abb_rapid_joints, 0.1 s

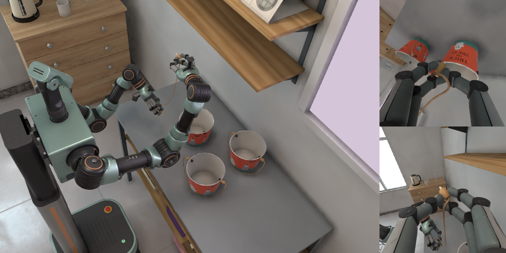R joints 68 -1 91 76 -93 73, 569 -8 600, 19 97 -14, 98 -20 -7, 0, tips 0 -6 144, 12 17 149, -12 -2 142. L joints 23 -1 119 41 -111 -97, 521 87 225, 33 -63 -70, 61 71 -34, 0, tips 0 6 142, 12 -16 148, -12 2 141. Torso joints 696. Base. Camera -13 -1003 1576, 35 53 -77, 86 -51 4
T_ROB_R: MoveAbsJ [67.7,-0.5,91.2,76.5,-93.4,73.0], vmax, fine, tool0;
T_ROB_R: g_MoveTo 0.0;
T_ROB_R: Set_thumb [0.0,-6.1,143.8];
T_ROB_R: Set_index [11.5,17.0,148.8];
T_ROB_R: Set_middle [-11.5,-1.6,141.9];
T_ROB_L: MoveAbsJ [22.8,-1.1,119.3,41.0,-110.8,-96.9], vmax, fine, tool0;
T_ROB_L: g_MoveTo 0.0;
T_ROB_L: Set_thumb [0.0,5.8,142.1];
T_ROB_L: Set_index [11.5,-15.8,147.8];
T_ROB_L: Set_middle [-11.5,2.0,140.7];
Set_torso [695.8];
Set_base [0.0,0.0,0.0];

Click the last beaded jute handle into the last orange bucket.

T_ROB_R: MoveAbsJ [59.4,5.1,96.1,78.1,-91.8,71.6], vmax, fine, tool0;
T_ROB_R: Set_thumb [0.0,6.2,137.6];
T_ROB_R: Set_index [11.5,-2.9,140.7];
T_ROB_R: Set_middle [-11.5,-2.1,141.9];
T_ROB_L: MoveAbsJ [23.3,1.7,119.2,43.8,-110.3,-94.5], vmax, fine, tool0;
T_ROB_L: Set_thumb [0.0,-19.3,124.8];
T_ROB_L: Set_index [11.5,15.1,132.4];
T_ROB_L: Set_middle [-11.5,13.7,133.8];
